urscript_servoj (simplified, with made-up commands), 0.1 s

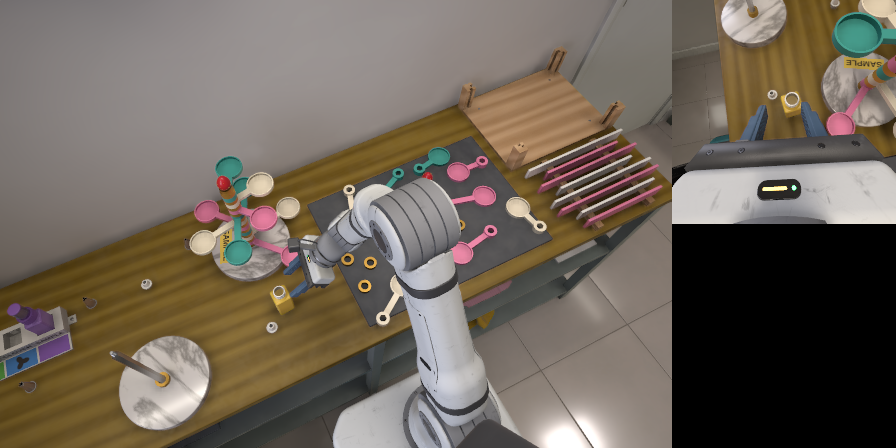R joints -3 25 130 72 41 37, 472 162 173, 9 63 -77, 99 -13 1, 48. Torso joints 611. Base. Camera 33 199 1193, 46 -17 -87, -42 -91 -5
servoj([-0.0533, 0.4442, 2.2727, 1.2549, 0.7221, 0.6498])
rq_move(143)
set_torso([0.611])
set_base([0.000, 0.000, 0.0000])

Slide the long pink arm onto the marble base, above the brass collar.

servoj([0.0965, 0.4654, 2.2508, 1.1977, 0.7728, 0.6180])
set_base([0.000, 0.000, -0.0001])
